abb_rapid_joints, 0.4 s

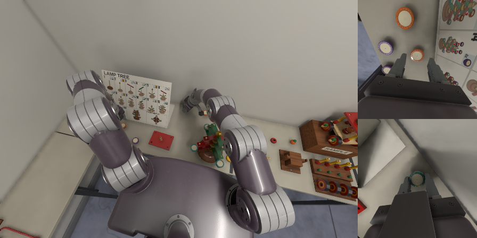R joints -26 75 21 40 24 29 -54, 566 110 33, 17 30 -94, 88 -48 1, 39. L joints 45 39 51 64 0 25 -149, 346 478 57, 0 0 -100, 97 -24 0, 56. Torso joints 803. Base. Camera 9 20 863, 49 13 -87, 25 -97 0
T_ROB_R: MoveAbsJ [-26.4,75.1,21.0,40.2,23.6,28.7,-54.4], vmax, fine, tool0;
T_ROB_R: g_MoveTo 39.2;
T_ROB_L: MoveAbsJ [45.4,39.4,51.2,64.4,-0.1,25.0,-149.4], vmax, fine, tool0;
T_ROB_L: g_MoveTo 56.3;
Set_torso [803.4];
Set_base [0.0,0.0,0.0];

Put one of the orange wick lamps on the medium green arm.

T_ROB_R: MoveAbsJ [-17.8,59.8,31.8,48.7,31.4,31.7,-80.0], vmax, fine, tool0;
T_ROB_R: g_MoveTo 31.1;
Set_base [0.0,-0.1,0.0];
